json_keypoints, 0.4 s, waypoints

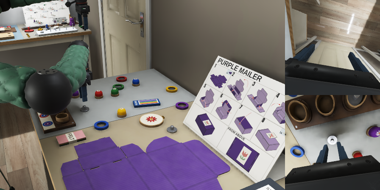R 613 -210 65, -1 0 -100, 0 100 0, 29. L 810 416 232, 0 0 -100, 0 100 0, 110. Base. Camera 321 -1417 647, 39 81 -43, 90 -44 -1
{"right": {"points": [613.2, -210.5, 184.9, 612.7, -235.0, 64.9, 612.6, -185.5, 64.9]}, "left": {"points": [810.4, 415.7, 352.4, 810.2, 480.7, 232.4, 810.2, 350.7, 232.5]}, "base": [0.0, 0.0, 0.000]}

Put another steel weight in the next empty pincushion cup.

{"right": {"points": [612.0, -211.1, 148.9, 612.0, -235.7, 28.9, 611.8, -186.2, 29.0]}, "left": {"points": [810.2, 416.0, 352.4, 810.1, 481.0, 232.4, 810.1, 351.0, 232.4]}, "base": [0.0, -0.1, 0.000]}
